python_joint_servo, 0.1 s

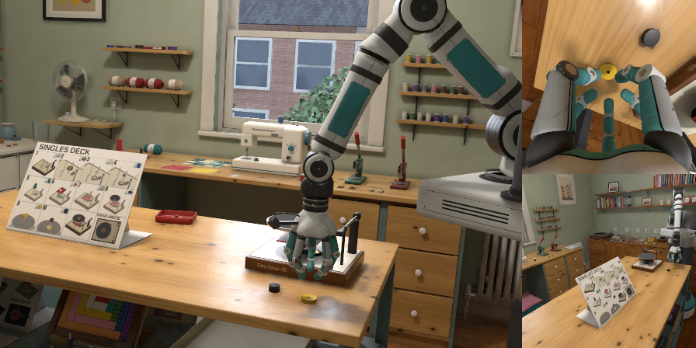R joints -47 37 119 1 23 127, 360 327 76, 0 0 -100, 17 -98 0, 43, tips 0 -33 145, 27 -9 145, 16 22 145, -17 23 145, -26 -9 145. Torso joints 781. Base. Camera -572 1287 538, 75 -64 -17, -64 -77 5
arm.servo_j([-0.825, 0.653, 2.083, 0.010, 0.401, 2.211])
arm.gripper.move(0.043)
arm.move_thumb(0.000, -0.033, 0.145)
arm.move_index(0.027, -0.009, 0.145)
arm.move_middle(0.016, 0.022, 0.145)
arm.move_ring(-0.017, 0.023, 0.145)
arm.move_little(-0.026, -0.009, 0.145)
torso.move(0.781)
base.move(0.000, 0.000, 0.000)

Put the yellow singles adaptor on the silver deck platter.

arm.gripper.move(0.052)
arm.move_thumb(0.000, -0.034, 0.146)
arm.move_index(0.032, -0.010, 0.146)
arm.move_middle(0.020, 0.028, 0.146)
arm.move_ring(-0.020, 0.028, 0.146)
arm.move_little(-0.032, -0.011, 0.146)
